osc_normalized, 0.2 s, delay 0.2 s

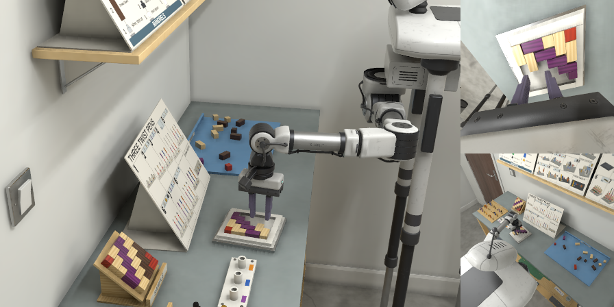R 561 449 918, -1 0 -100, 99 -14 -1, 31. Base. Camera 394 1886 1780, 16 -89 -43, -98 -18 1

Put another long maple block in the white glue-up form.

[0.123, -0.345, -0.005, 0.003, -0.002, -0.364, 0.44, 0.000, 0.000, 0.000]
